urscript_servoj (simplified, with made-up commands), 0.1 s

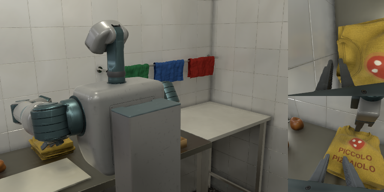R joints 59 14 -80 101 9 -79 74, 718 57 80, 79 15 -59, 19 -98 0, 40. L joints 81 0 -91 38 66 -55 -42, 919 7 94, 53 -8 -84, -85 -7 -53, 18. Torso joints 813. Base. Camera -773 527 710, 77 -60 -24, -62 -78 -2
right: servoj([1.0270, 0.2439, -1.4043, 1.7572, 0.1538, -1.3809, 1.2831])
right: rq_move(176)
left: servoj([1.4164, 0.0015, -1.5829, 0.6600, 1.1500, -0.9604, -0.7359])
left: rq_move(219)
set_torso([0.813])
set_base([0.000, 0.000, 0.0000])

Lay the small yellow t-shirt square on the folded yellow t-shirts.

right: servoj([1.0578, 0.2457, -1.3987, 1.7815, 0.1858, -1.4087, 1.2810])
left: servoj([1.4347, 0.0432, -1.5888, 0.7565, 1.1338, -0.9887, -0.6793])
set_base([0.000, 0.000, 0.0002])
